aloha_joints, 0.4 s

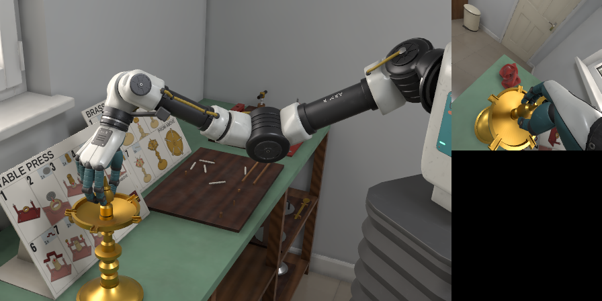R joints 44 33 71 53 -91 -43, 572 -419 268, -1 0 -100, 79 62 -1, 26, tips 14 26 125, 24 67 126, 6 67 126, -10 41 66, -22 39 59. Torso joints 443. Base. Camera 811 572 834, -42 -81 -41, -90 44 5
[0.765, 0.583, 1.241, 0.933, -1.593, -0.745, 0.28, 0.014, 0.026, 0.125, 0.024, 0.067, 0.126, 0.006, 0.067, 0.126, -0.010, 0.041, 0.066, -0.022, 0.039, 0.059, 0.443, 0.000, 0.000, 0.000]

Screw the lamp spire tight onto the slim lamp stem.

[0.579, 0.479, 1.542, 0.392, -1.482, 0.108, 0.10, 0.016, 0.041, 0.121, 0.023, 0.058, 0.124, 0.006, 0.061, 0.123, -0.010, 0.041, 0.061, -0.021, 0.040, 0.056, 0.443, 0.000, 0.000, 0.000]
